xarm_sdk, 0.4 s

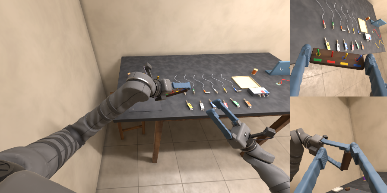R 513 -113 238, 30 79 53, 94 -35 0, 50. L 582 54 225, 74 -40 -54, 0 -80 59, 116. Camera 98 27 631, 68 24 -69, 33 -94 0
right.set_servo_cartesian([513.0, -113.0, 237.8, 0.3, -57.8, -110.8])
right.set_gripper_position(343)
left.set_servo_cartesian([582.5, 54.2, 225.0, 132.1, -36.8, 33.2])
left.set_gripper_position(792)

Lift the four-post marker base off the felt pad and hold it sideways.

right.set_servo_cartesian([512.9, -112.9, 237.8, 0.3, -57.8, -110.8])
left.set_servo_cartesian([536.0, -40.6, 274.6, 111.4, -26.2, 30.0])
left.set_gripper_position(685)
